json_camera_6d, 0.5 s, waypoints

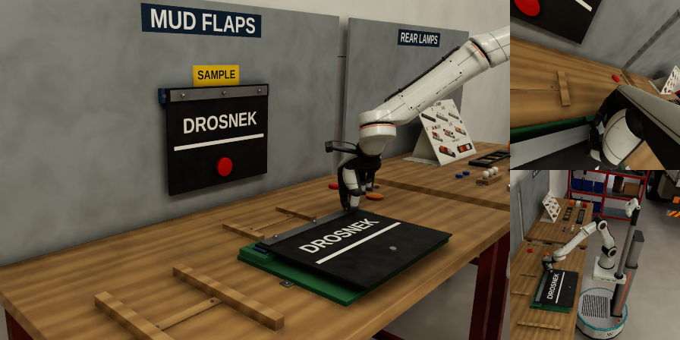R 262 113 1325, -3 97 23, -5 -23 97, 0, tips 24 50 155, 26 78 157, 9 62 99, -14 58 88, -30 57 80. Base. Camera 460, 1 -97 -23
{"arm": {"position": [0.262, 0.113, 1.325], "rotation": [-0.998, -0.015, -0.057, -0.052, -0.233, 0.971], "gripper": 0.000, "thumb": [0.024, 0.050, 0.155], "index": [0.026, 0.078, 0.157], "middle": [0.009, 0.062, 0.099], "ring": [-0.014, 0.058, 0.088], "little": [-0.030, 0.057, 0.080]}, "base": [0.000, 0.000, 0.000]}

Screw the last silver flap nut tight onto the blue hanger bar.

{"arm": {"position": [0.262, 0.115, 1.324], "rotation": [-0.553, -0.208, 0.807, 0.833, -0.115, 0.542], "gripper": 0.001, "thumb": [0.026, 0.057, 0.151], "index": [0.027, 0.073, 0.155], "middle": [0.009, 0.062, 0.095], "ring": [-0.014, 0.059, 0.085], "little": [-0.030, 0.057, 0.078]}, "base": [0.000, 0.000, 0.000]}
